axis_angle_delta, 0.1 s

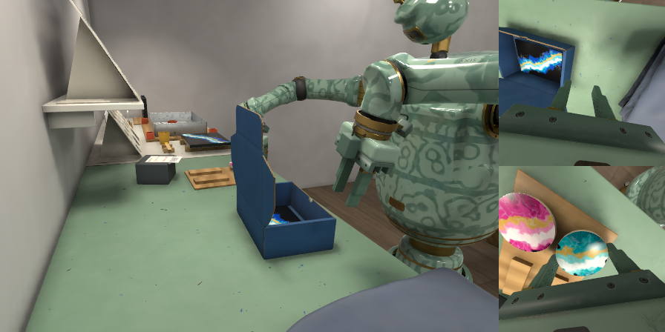R 476 -380 42, 0 1 -100, -77 64 1, 88. L 458 189 171, 14 -20 -97, 1 98 -20, 40. Base. Camera 783 661 391, -26 -92 -30, -96 27 2

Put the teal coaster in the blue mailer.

right position: 0.1 0.8 3.9; rotation: 0.00 0.02 1.00 1.5; gripper: 8.4
left position: -0.1 0.0 0.0
base: 0.0 0.0 0.0
